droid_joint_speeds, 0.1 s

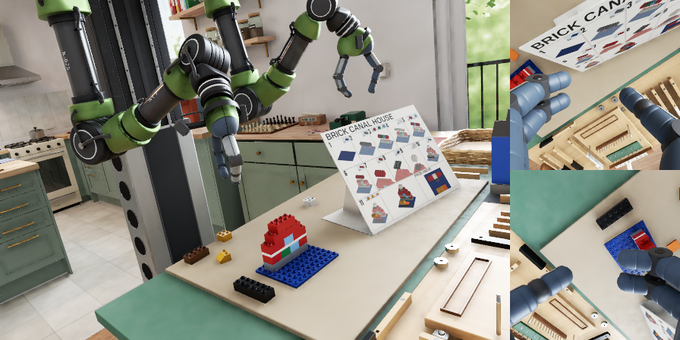R joints -20 -8 126 -31 -91 -136, 431 -157 283, 0 0 -100, -85 53 0, 37, tips 0 -28 129, 12 27 130, -12 26 130. L joints 9 1 135 -23 -101 -155, 439 317 378, 0 0 -100, 69 72 0, 46, tips 0 32 146, 12 -30 146, -12 -31 147. Torso joints 813. Base. Camera 936 -580 467, -70 67 -25, 71 68 -17

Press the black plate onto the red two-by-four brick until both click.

[0.04, 0.00, 0.00, 0.03, 0.02, -0.02, 0.71, 0.000, 0.000, 0.000, 0.000, 0.000, 0.000, 0.000, 0.000, 0.000, -0.04, 0.01, 0.00, -0.03, -0.01, 0.02, 0.64, 0.000, 0.000, 0.000, 0.000, 0.000, 0.000, 0.000, 0.000, 0.000, 0.000, -0.069, 0.220, 0.01]
